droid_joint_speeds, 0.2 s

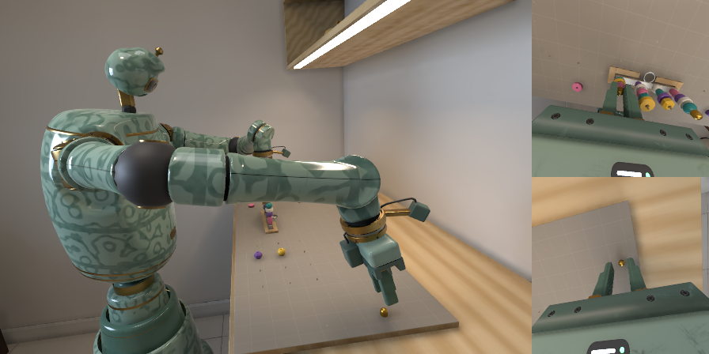R joints 106 51 -108 65 -105 74 -10, 644 -433 63, 28 1 -96, 5 -100 0, 25. L joints 82 25 -69 105 128 -136 -51, 467 86 90, 0 0 -100, 5 -100 0, 12. Torso joints 273. Base. Camera 443 -843 391, 3 97 -25, 100 -5 -8

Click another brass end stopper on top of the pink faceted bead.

[0.00, 0.00, 0.00, 0.00, 0.00, 0.00, 0.00, 0.78, -0.19, -0.01, 0.11, 0.01, -0.11, -0.07, -0.01, 1.00, 0.001, 0.000, 0.000, 0.00]
